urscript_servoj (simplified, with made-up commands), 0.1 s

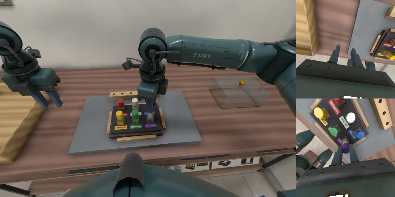R joints 90 25 -84 107 -89 95 -164, 401 -49 141, 0 0 -100, 91 -41 0, 21. L joints 94 61 -86 110 -86 96 -134, 430 278 160, 1 0 -100, -6 -100 0, 34. Torso joints 344. Base. Camera 110 -8 474, 70 -7 -71, -10 -99 0
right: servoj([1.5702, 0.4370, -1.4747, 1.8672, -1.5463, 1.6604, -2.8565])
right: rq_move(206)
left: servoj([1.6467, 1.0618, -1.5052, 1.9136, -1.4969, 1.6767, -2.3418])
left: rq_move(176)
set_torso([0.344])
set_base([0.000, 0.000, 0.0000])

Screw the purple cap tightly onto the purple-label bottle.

right: servoj([1.5646, 0.4358, -1.4762, 1.8650, -1.5452, 1.6588, -2.8710])
right: rq_move(255)
